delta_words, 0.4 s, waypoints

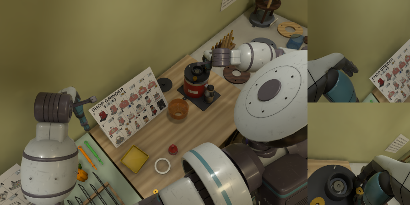R 228 997 846, 0 100 4, 0 -4 100, 14, tips 20 45 152, 33 78 153, 8 79 153. L -342 698 410, 0 100 0, 45 0 -89, 119, tips 21 14 152, 30 -130 154, 6 -130 154. Base. Camera 1208, -7 85 53, 100 9 0

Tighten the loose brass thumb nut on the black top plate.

R away 2 cw 13 close 14t505531487i498489496m500486495 L left 1 away 1 B500500500
